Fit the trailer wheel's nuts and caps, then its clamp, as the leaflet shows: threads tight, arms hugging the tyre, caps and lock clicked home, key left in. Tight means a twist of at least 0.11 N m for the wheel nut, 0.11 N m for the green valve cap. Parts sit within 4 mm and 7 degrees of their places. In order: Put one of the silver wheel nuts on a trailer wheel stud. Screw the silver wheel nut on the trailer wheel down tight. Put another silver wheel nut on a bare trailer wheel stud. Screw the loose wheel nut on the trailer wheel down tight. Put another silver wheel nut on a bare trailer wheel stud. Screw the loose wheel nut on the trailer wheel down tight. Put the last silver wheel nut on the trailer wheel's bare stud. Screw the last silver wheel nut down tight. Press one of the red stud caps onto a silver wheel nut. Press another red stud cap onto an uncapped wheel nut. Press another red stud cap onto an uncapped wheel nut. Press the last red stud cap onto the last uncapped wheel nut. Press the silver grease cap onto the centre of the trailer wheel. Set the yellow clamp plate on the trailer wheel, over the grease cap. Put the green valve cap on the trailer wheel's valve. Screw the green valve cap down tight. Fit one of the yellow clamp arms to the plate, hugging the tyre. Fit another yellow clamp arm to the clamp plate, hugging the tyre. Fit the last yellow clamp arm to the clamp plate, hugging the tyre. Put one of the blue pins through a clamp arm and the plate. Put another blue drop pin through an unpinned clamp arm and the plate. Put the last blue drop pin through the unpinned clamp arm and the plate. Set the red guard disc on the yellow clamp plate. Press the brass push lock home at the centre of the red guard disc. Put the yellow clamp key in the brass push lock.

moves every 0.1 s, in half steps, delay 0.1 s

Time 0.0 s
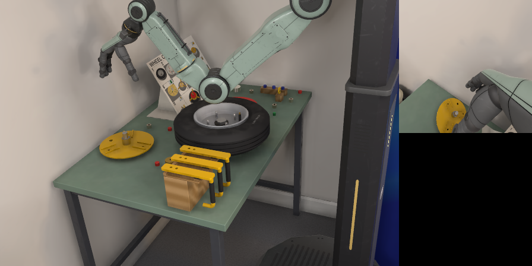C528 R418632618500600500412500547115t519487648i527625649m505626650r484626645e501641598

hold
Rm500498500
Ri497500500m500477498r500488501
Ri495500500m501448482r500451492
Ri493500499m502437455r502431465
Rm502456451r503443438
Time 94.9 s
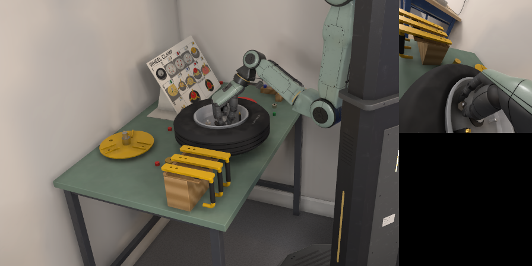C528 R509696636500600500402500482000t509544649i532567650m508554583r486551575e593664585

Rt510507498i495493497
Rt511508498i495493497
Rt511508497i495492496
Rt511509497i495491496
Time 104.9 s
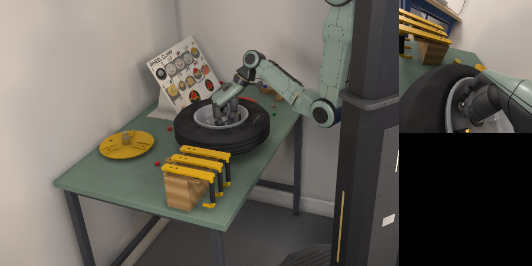C528 R509696635500600500402500482000t511542649i530569650m508554583r486551575e593664585

Rt511509497i495491496
Rt510511497i496490497
hold
Rt503499500i498501500
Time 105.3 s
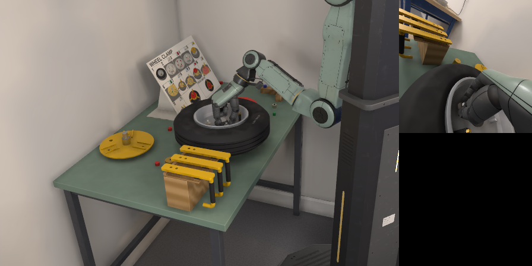C528 R509696635500600500402500482004t519540649i521573650m509554583r486551575e593664585

Rt501496499i500504499
Rt500495499
Rt496497500i504502500
Rt490501500i509499500
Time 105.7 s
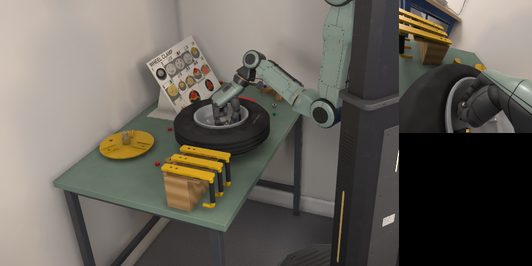C528 R509696635500600500402500482010t520535648i522576649m509554583r486551575e593664585

Rt487506500i513495500
Rt488508500i511493500
Rt496508500i504493500
Rt504509499i498491498
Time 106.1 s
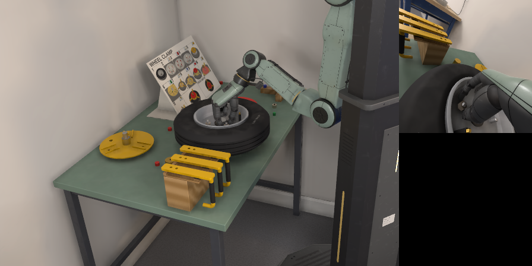C528 R509696635500600500402500482000t505542649i536570650m508554583r486551575e593664585

Rt509511499i494489497
Rt510507500i495492498
R500500500
Rt510506498i496493497
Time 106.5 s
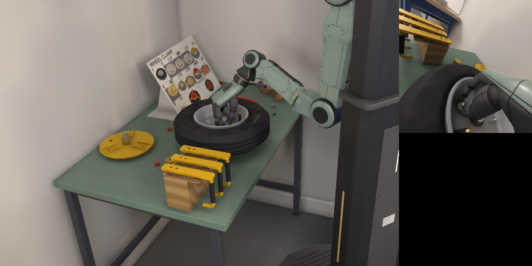C528 R509696635500600500402500482000t508545649i533567650m508554583r486551575e593664585

Rt510507498i495493497
Rt511507497i495493496
Rt511508497i495492496
Rt511509497i495491496
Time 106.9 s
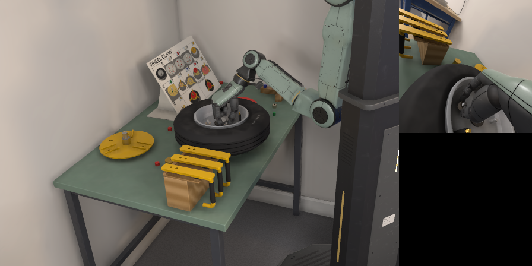C528 R509696635500600500402500482001t513541649i529570650m508554583r486551575e593664585

Rt510510497i496490497
Rt509511497i497490497
Rt503500500i497500500
Rt502497500i499502500
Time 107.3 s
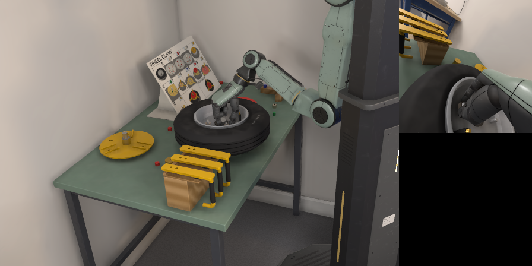C528 R509696635500600500402500482005t520539649i521573650m509554583r486551575e593664585

Rt501495499i500504499
Rt498497499i502503499
Rt492499500i507501500
Rt487504500i512497500
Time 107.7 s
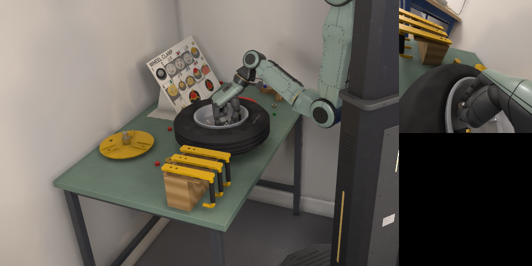C528 R509696636500600500402500482011t519535648i523576650m508554583r486551575e593664585

Rt487507500i512493500
Rt493508500i507492500
Rt501509500i500492499
Rt507511499i495490497
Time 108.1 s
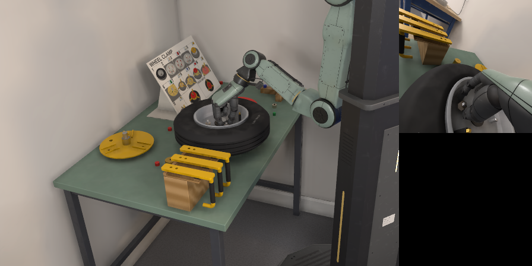C528 R509696636500600500402500482000t505542649i536569650m508554583r486551575e593664585

Rt509511499i494489497
Rt510506499i496493498
Ri496493498
Rt510506498
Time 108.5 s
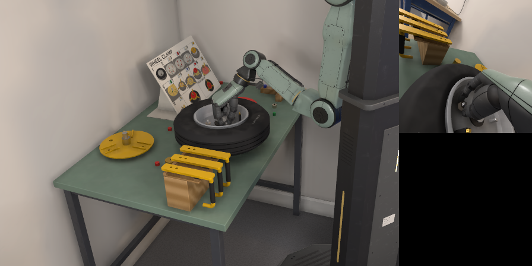C528 R509696635500600500402500482000t509544649i533567650m508554583r486551575e593664585

Rt510507498i495493497
Rt511508497i495493496
Rt511509497i494492496
Rt511510497i495491496
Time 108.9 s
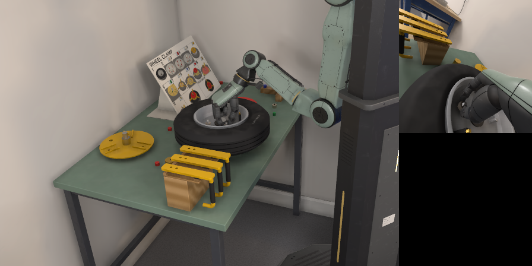C528 R509696635500600500402500482002t513541649i528570650m508554583r486551575e593664585

hold
Rt508512496i498489496
Rt502498500i498501500
Rt501495500i499504500
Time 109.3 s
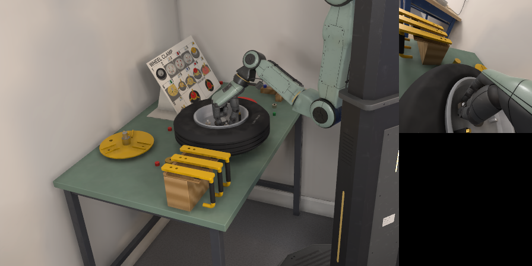C528 R509696636500600500402500482005t520539649i521573650m509554583r486551575e593664585

Ri501504500
Rt495498500i505502500
Rt489502500i510498500
Rt486506500i513494500
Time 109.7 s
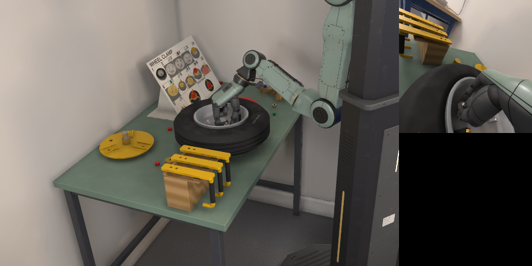C528 R509696636500600500402500482011t517535649i525576650m508554583r486551575e593664585

Rt490508499i510493499
Rt498508499i503493499
Rt505510499i496491498
Rt509511499i494489497
